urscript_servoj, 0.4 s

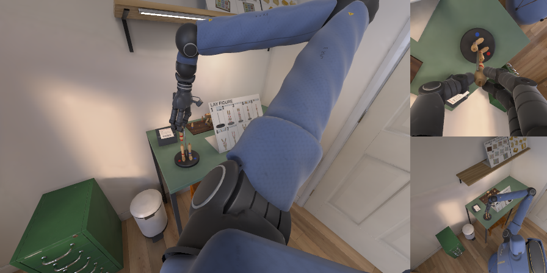R joints 38 132 -27 134 -67 30 35, 370 -612 208, 18 0 -98, 8 100 2, 13, tips 0 -18 176, 15 17 177, -15 17 177. Torso joints 581. Base. Head -72 32. Camera 78 -94 519, 27 -80 -53, -95 -31 0
servoj([0.6577, 2.3082, -0.4700, 2.3381, -1.1758, 0.5296, 0.6099])
rq_move(233)
set_thumb([0.000, -0.018, 0.176])
set_index([0.015, 0.017, 0.177])
set_middle([-0.015, 0.017, 0.177])
set_torso([0.581])
set_base([0.000, 0.000, 0.0000])
set_head([-1.2528, 0.5580])

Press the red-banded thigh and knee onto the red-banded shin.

servoj([0.6555, 2.2986, -0.4745, 2.3441, -1.1752, 0.5287, 0.6205])
rq_move(255)
set_thumb([0.000, -0.003, 0.169])
set_index([0.015, 0.006, 0.173])
set_middle([-0.015, 0.004, 0.173])
set_base([0.000, 0.000, 0.0003])
